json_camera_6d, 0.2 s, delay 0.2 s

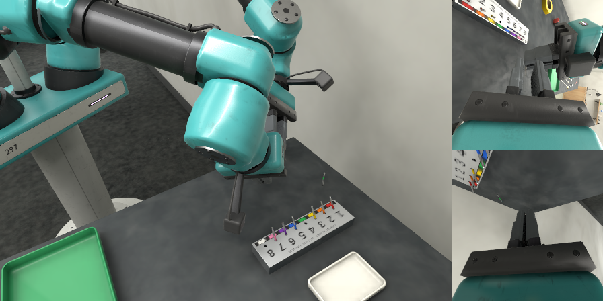R 63 36 528, 34 34 88, -94 8 33, 2. L 80 -16 546, -3 94 -34, -67 -27 -69, 17. Camera 467, -6 -77 -64
{"right": {"position": [0.063, 0.036, 0.528], "rotation": [-0.039, 0.935, -0.351, -0.941, 0.084, 0.328], "gripper": 0.002}, "left": {"position": [0.080, -0.016, 0.546], "rotation": [0.740, -0.205, -0.641, -0.672, -0.270, -0.690], "gripper": 0.017}}

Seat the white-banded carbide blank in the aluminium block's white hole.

{"right": {"position": [0.063, 0.036, 0.528], "rotation": [-0.039, 0.935, -0.352, -0.941, 0.084, 0.328], "gripper": 0.000}, "left": {"position": [0.080, -0.004, 0.542], "rotation": [0.740, -0.206, -0.640, -0.672, -0.269, -0.690], "gripper": 0.017}}
